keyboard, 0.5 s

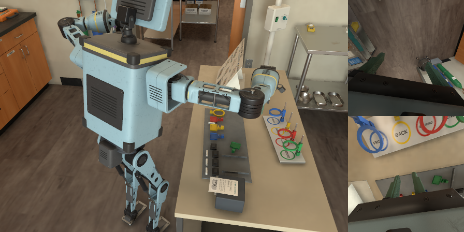R 430 851 1170, 1 100 -2, -8 -1 -100, 32. L -337 747 1686, -12 97 20, -80 -21 55, 110. Base. Camera 992, -1 60 80, 100 1 0

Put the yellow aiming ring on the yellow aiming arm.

R> a104 f33 w73 e2 z4
